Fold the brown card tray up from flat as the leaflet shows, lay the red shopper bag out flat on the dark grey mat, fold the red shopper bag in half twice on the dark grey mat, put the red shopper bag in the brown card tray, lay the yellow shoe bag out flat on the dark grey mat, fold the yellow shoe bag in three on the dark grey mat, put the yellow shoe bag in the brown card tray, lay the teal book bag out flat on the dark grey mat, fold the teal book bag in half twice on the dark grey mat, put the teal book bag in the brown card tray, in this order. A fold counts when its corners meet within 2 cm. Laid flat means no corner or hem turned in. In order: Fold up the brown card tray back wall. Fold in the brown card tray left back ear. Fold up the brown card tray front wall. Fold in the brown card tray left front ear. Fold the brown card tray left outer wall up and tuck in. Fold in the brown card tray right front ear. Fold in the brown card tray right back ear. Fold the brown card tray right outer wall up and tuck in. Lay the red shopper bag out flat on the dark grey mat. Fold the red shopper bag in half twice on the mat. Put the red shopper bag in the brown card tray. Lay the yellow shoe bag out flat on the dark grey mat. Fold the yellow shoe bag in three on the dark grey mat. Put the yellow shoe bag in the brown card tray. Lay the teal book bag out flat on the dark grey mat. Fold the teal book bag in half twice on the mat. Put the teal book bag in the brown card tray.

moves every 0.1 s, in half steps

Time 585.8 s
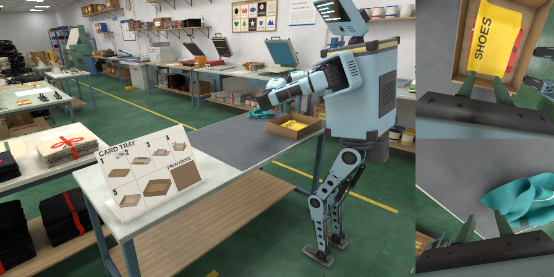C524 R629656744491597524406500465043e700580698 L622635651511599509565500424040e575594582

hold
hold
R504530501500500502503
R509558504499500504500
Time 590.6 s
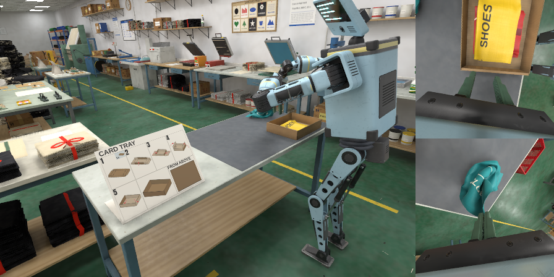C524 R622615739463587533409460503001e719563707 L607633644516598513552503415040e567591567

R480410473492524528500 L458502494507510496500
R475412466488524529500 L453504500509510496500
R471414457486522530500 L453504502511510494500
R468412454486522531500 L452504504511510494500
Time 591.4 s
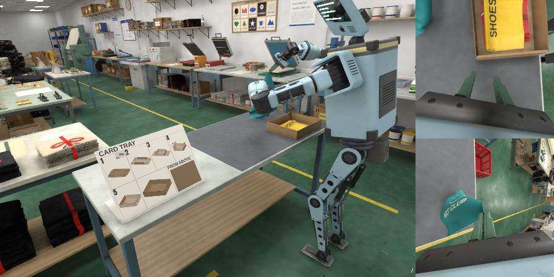C524 R610576721439571535442430541001e720554707 L587634645528593524538512408040e564589555

R471420459486520530500 L455506501511510494500
R483450475492512518500 L472502502
R494484493
hold
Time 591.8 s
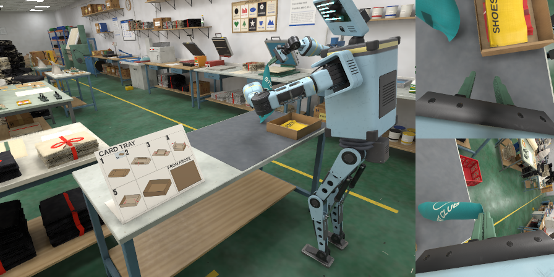C524 R606565715433565537457426551001e717551706 L580635645532591527534516407040e564589553

L502500502
L500500500502500500500
hold
L500500500500500500500 B500501500
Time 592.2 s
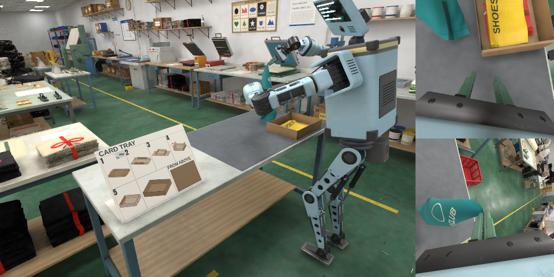C524 R606565716433565537457426551001e717551706 L580635645532591528534516407040e564589552

B500504500
B500507500
B500510500
B500513500
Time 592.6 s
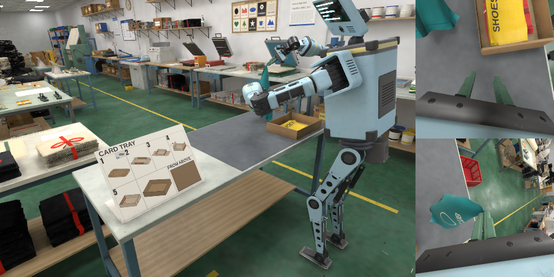C524 R604565714433565536457426551001e715551705 L579635643532591527534516407040e562589551

B500517500
B500520500
B500522500
B500525499
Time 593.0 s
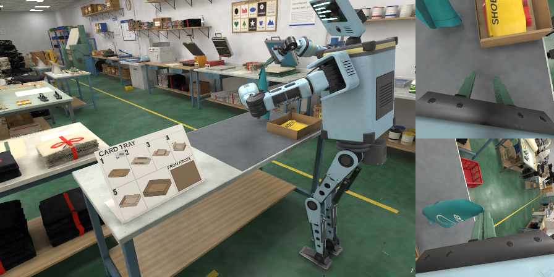C524 R598565708433565536457426551001e708551699 L572635638532591527534516407040e555589546

B500528499
B500530500
B500533500
B500534500
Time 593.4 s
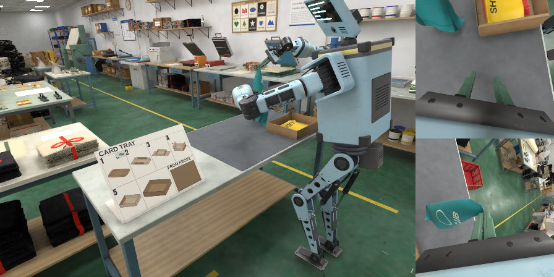C524 R588565700433565537457426551001e698551691 L562635630532591527534516407040e545589537

B500535500
B500537500
B500538499
B500538499
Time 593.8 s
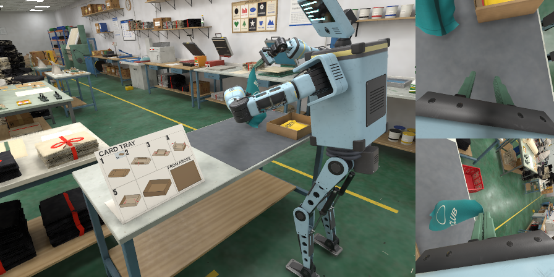C524 R577565691433565537457426551001e686551680 L552635621532591527534516407040e533589527

B500538500
B500538500
B500538499
B500538499
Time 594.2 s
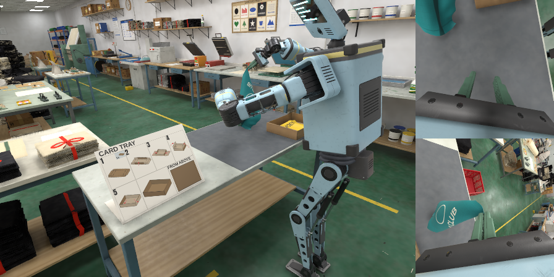C524 R563565679433565537457426551001e673551669 L537635609532591527534516407040e520589516

B500537500
B500535500
B500534500
B500532500
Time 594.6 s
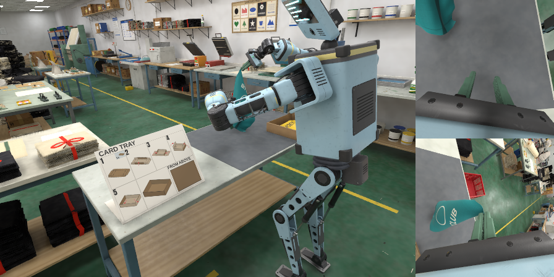C524 R551565669433565537457426551001e661551659 L525635598532591527534516407040e508589506

B500530500
B500527499
B500525499
B499523500
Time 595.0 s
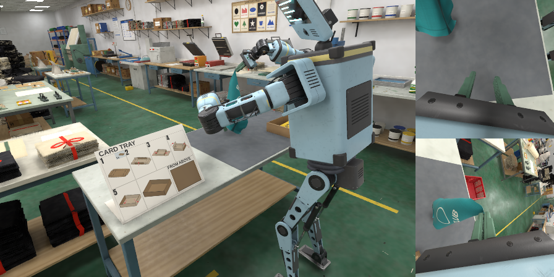C524 R541565661433565537457426551001e652551651 L515635591532591527534516407040e498589499

B499520500
B500516500
B500513500
B500510500
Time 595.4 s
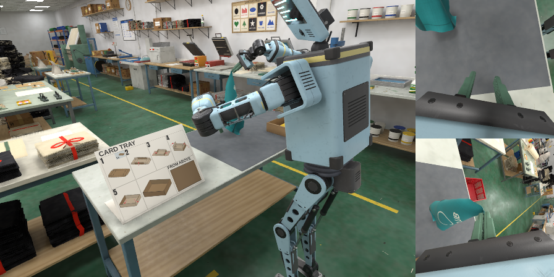C524 R536565656433565537457426551001e646551646 L510635586532591527534516407040e492589494

B500506500
B500503500
hold
hold
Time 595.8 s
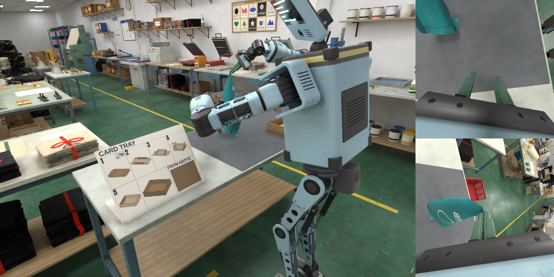C524 R534565655433565537457426551001e645551645 L508635585532591527534516407040e491589492

hold
hold
hold
hold
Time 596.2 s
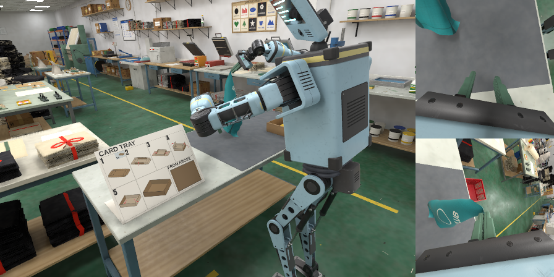C524 R534565655433565537457426551001e645551645 L509635585532591527534516407040e491589492

hold
hold
hold
hold
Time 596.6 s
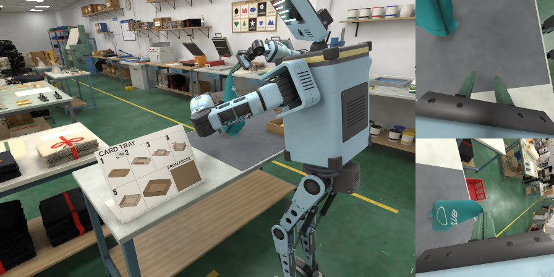C524 R534565655433565537457426551001e645551645 L509635585532591527534516407040e491589492

hold
hold
hold
hold
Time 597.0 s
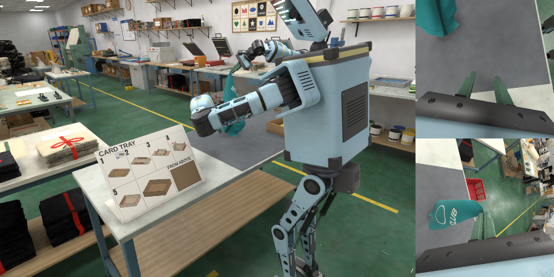C524 R534565655433565537457426551001e645551645 L509635585532591527534516407040e491589492

hold
hold
hold
hold
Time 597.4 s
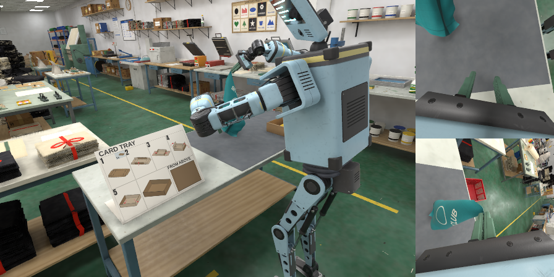C524 R534565655433565537457426551001e645551645 L509635585532591527534516407040e491589492

hold
hold
hold
hold
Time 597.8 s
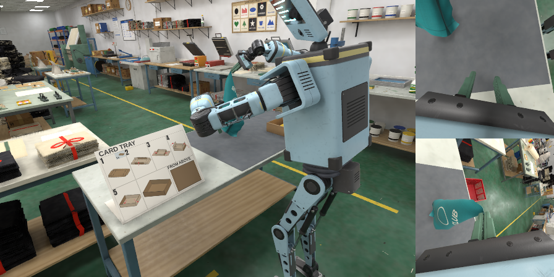C524 R534565655433565537457426551001e645551645 L509635585532591527534516407040e491589492

hold
hold
hold
hold
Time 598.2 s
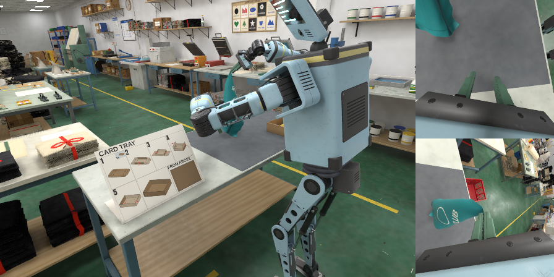C524 R534565655433565537457426551001e645551645 L509635585532591527534516407040e491589492

hold
hold
hold
hold
hold
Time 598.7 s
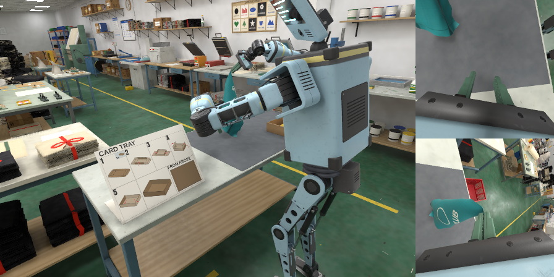C524 R534565655433565537457426551001e645551645 L509635585532591527534516407040e491589492

hold
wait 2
R505500497479520506500
R511498494460538514500
R512498491454544516500
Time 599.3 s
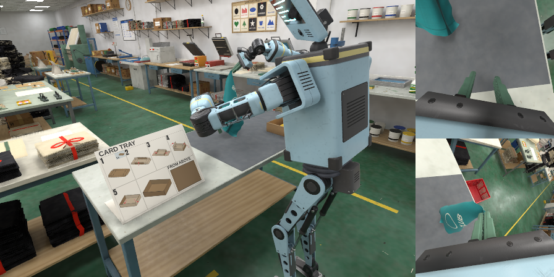C524 R536565654435567536473435571001e645552645 L508635585532591527534516407040e491589492

R512498491452546516500
R513498493452546516500
R513498493452546516500
R512500491454546516500
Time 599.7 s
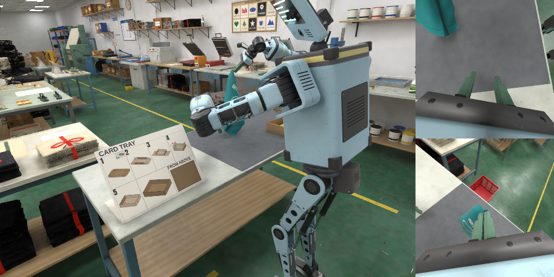C524 R539565652439572533509465593001e643554645 L509635585532591527534516407040e491589492

R512498491454546516500
R512498491454548514500
R512498491454548514500
R511500492453548512500
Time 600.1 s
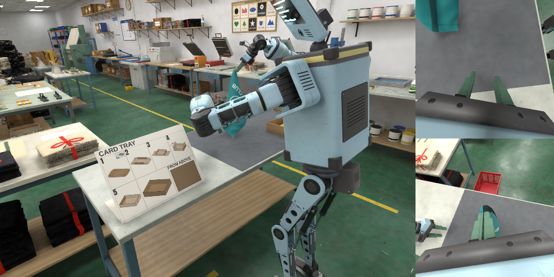C524 R542564650442577528545501589001e643556645 L509635585532591527534516407040e491589492

R511500492455550511500
R511498492457550509500
R511498492457550509500
R509500494457550507500
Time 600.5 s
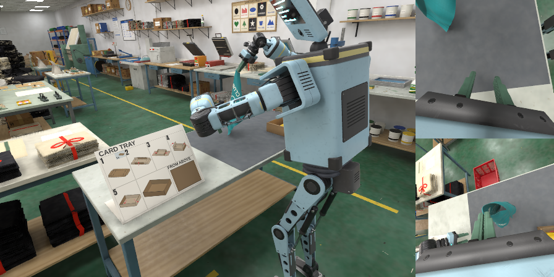C524 R544564648446581523573531561001e641557644 L509635585532591527534516407040e491589492

R509502494458550505500
R509500492458552505500
R509500492458552503500
R509500494458552503500
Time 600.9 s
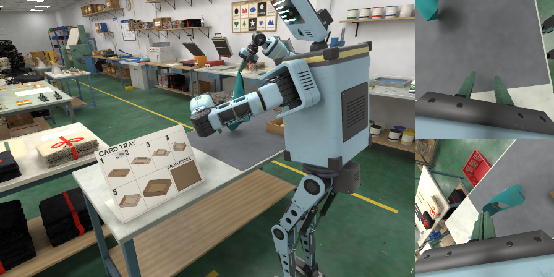C524 R546564647452586516587546516001e638558643 L509635585532591527534516407040e491589492

R509500494457552501500
R509500492457552501500
R507500492457552501500
R507500492459552498500
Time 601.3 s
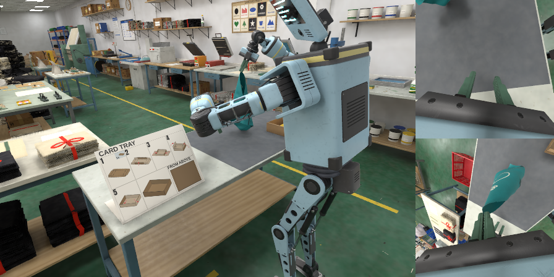C524 R547564645456589505584543466001e636559643 L509635585532591527534516407040e491589492

R507500492457554499500
R507498492457552501500
R505498495461548500500
R503498495475530499500
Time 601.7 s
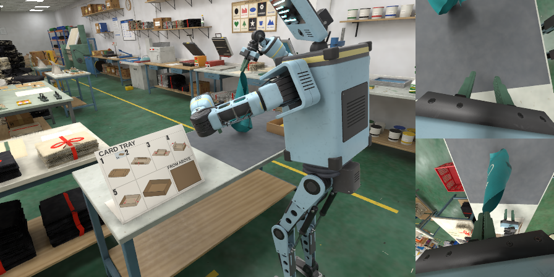C524 R549564644456590495564527428001e635560642 L509635585532591527534516407040e491589492

hold
hold
R500500500500500500500
hold
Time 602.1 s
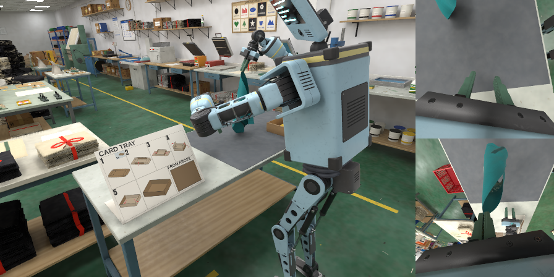C524 R549564644456590494563526426001e635561642 L509635585532591527534516407040e491589492

hold
hold
hold
hold
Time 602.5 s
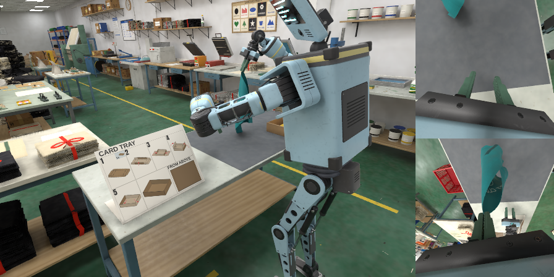C524 R549564644456590494563526426001e635561642 L509635585532591527534516407040e491589492

hold
hold
hold
hold
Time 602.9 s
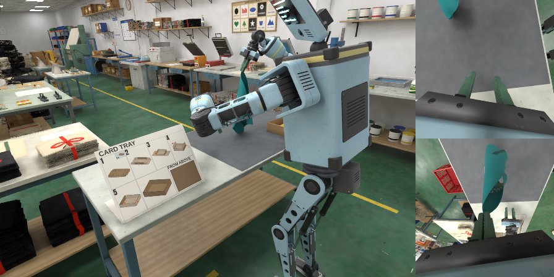C524 R549564644456590494563526426001e635561642 L509635585532591527534516407040e491589492

hold
hold
hold
hold
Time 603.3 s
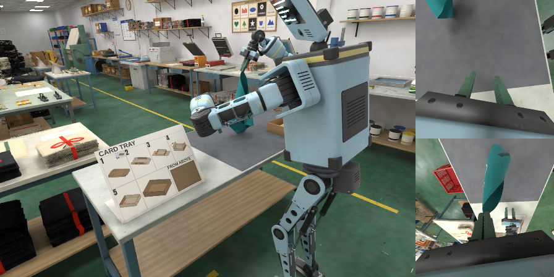C524 R549564644456590494563526426001e635561642 L509635585532591527534516407040e491589492

hold
hold
hold
hold
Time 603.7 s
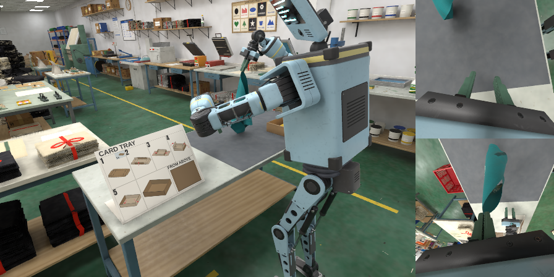C524 R549564644456590494563526426001e635561642 L509635585532591527534516407040e491589492

hold
hold
hold
hold
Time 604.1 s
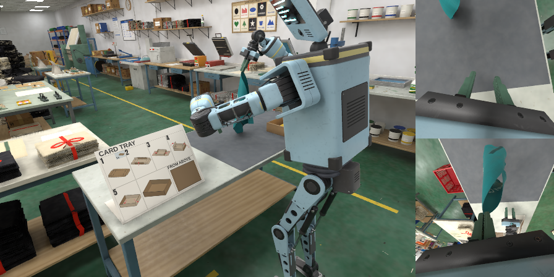C524 R549564644456590494563526426001e635561642 L509635585532591527534516407040e491589492

hold
hold
hold
hold
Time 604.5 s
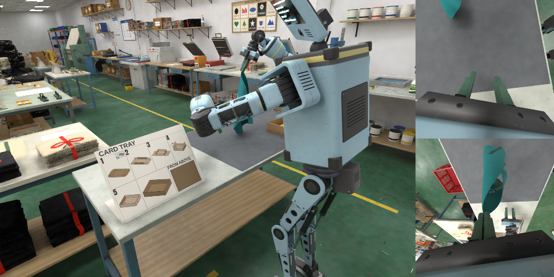C524 R549564644456590494563526426001e635561642 L509635585532591527534516407040e491589492

hold
hold
hold
hold
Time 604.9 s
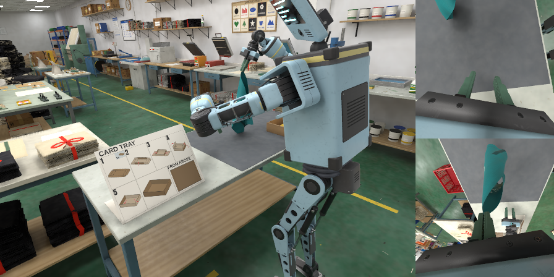C524 R549564644456590494563526426001e635561642 L509635585532591527534516407040e491589492

L524494516508484482503
L545486531517470464505
L552484536518466459500
L553482538520464459500
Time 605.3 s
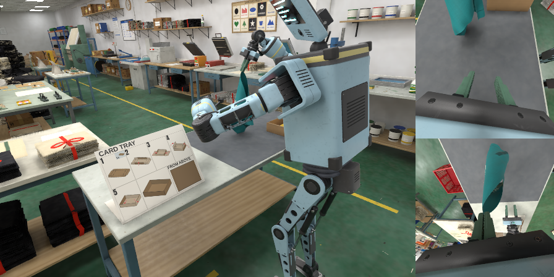C524 R549564644456590494563526426001e635561642 L518632591545577545556515418045e493594490

L551482538520464459500
L549482537520464457505
L549482537520466457500
L543484532519468461500
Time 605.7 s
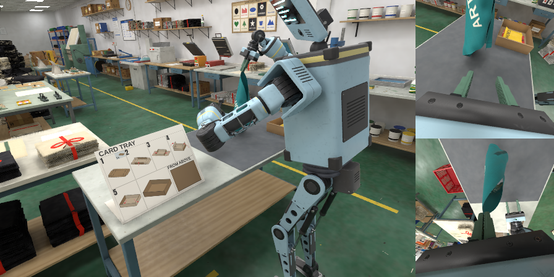C524 R549564644456590494563526426001e635561642 L529628599551553568578503438050e497603485

L526488519514480477500
hold
hold
L500502500500500500500
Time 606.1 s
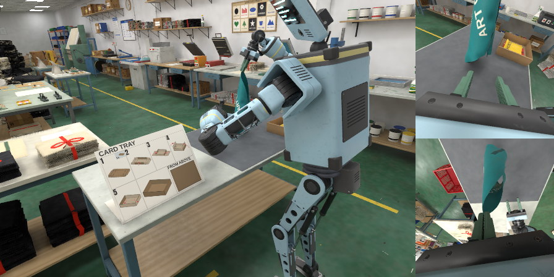C524 R549564644456590494563526426001e635561642 L531627601550547573582500443050e499606484

hold
hold
hold
hold
hold
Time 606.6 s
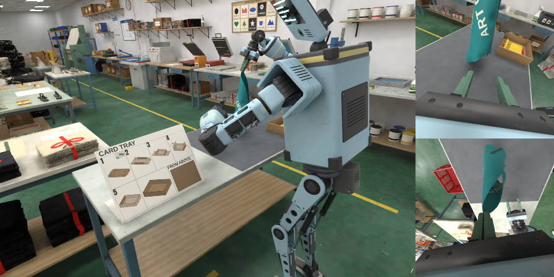C524 R549564644456590494563526426001e635561642 L531628601550547573582500443050e499606484

hold
hold
hold
hold
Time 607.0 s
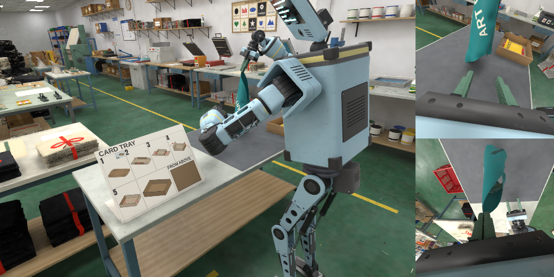C524 R549564644456590494563526426001e635561642 L531628601550547573582500443050e499606484

hold
hold
hold
hold
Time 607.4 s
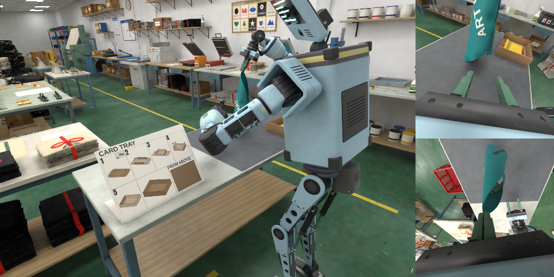C524 R549564644456590494563526426001e635561642 L531628601550547573582500443050e499606484

hold
hold
hold
hold
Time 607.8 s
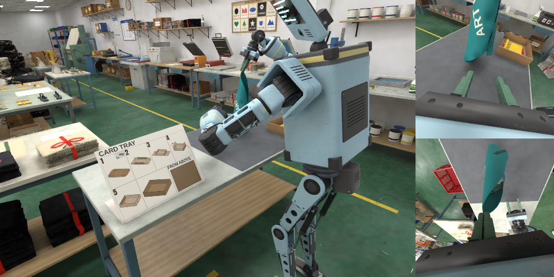C524 R549564644456590494563526426001e635561642 L531628601550547573582500443050e499606484

hold
hold
R495500505511500512500
R488502513521498522500
R487502515526498525500
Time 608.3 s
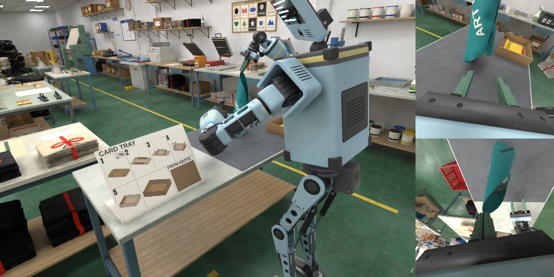C524 R548564645451587499561533428001e638563643 L531628601550547573582500443050e499606484

R486500513526498527500
R486500511526498527500
R486500513526498525500
R486500513526498525500
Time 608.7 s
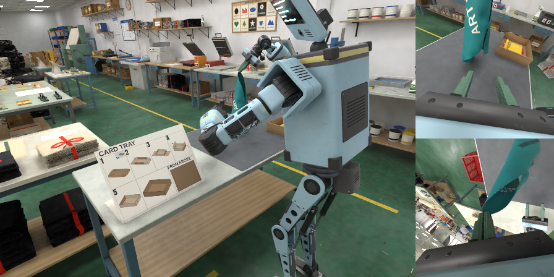C524 R544564648433573516552561440001e644569644 L531628601550547573582500443050e499606484

R486498511526498527500
R488498511526498527500
R490498510524498526500e529526502
R493500506515498515500
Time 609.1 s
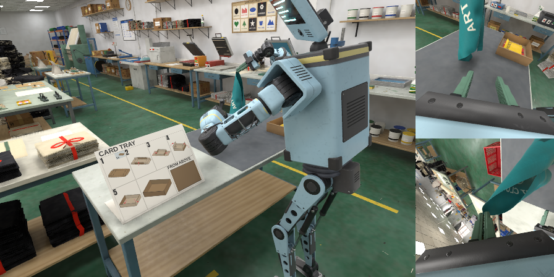C524 R542564650420554527539580454001e650576645 L531628601550547573582500443050e499606484

hold
hold
hold
hold
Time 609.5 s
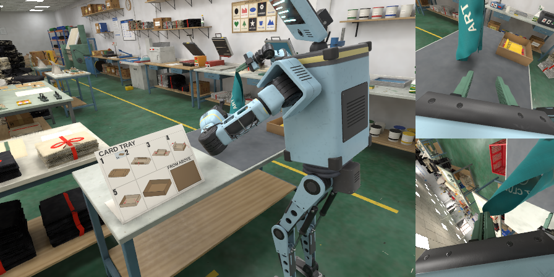C524 R541564650419551528537582457001e651576645 L531627601550547573582501443050e499606484

hold
R500500502
R501498504
hold
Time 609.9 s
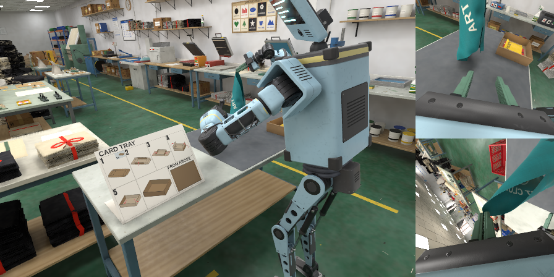C524 R541564651419552528537582456001e651576645 L531628601550547573582500443050e499606484

hold
hold
hold
hold
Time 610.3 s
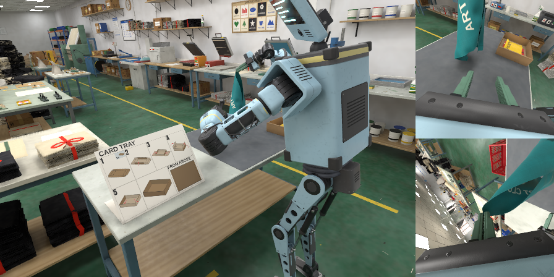C524 R541564651419552528537582456001e651576645 L531628601550547573582500443050e499606484

hold
hold
hold
hold
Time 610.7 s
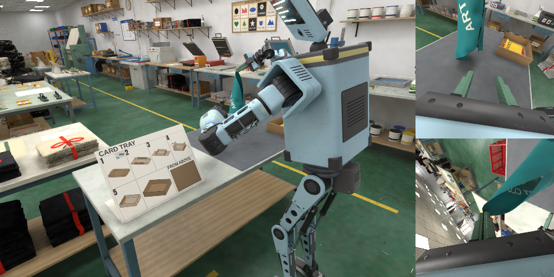C524 R541564651419552528537582456001e651576645 L531628601550547573582500443050e499606484

hold
hold
hold
hold
hold
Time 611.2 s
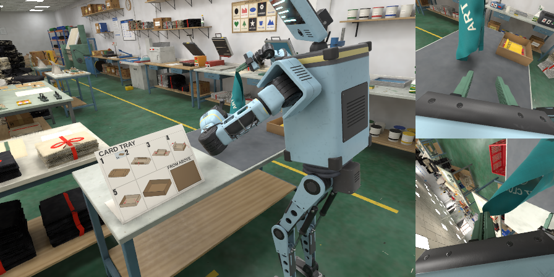C524 R541564651419552528537582456001e651576645 L531628601550547573582500443050e499606484

hold
hold
hold
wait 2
L512494510500484500500
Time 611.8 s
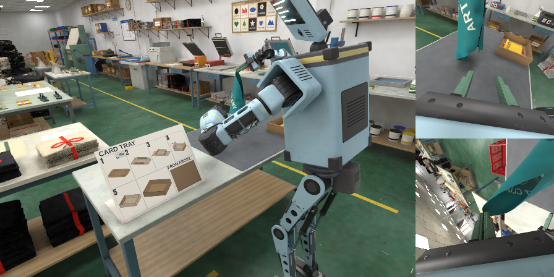C524 R541564651419552528537582456001e651576645 L531628601550547573582500443050e499606484

L524488517502470500500
L531484520504468499497
L533484520504468499500
L531482520504464499500e561570518
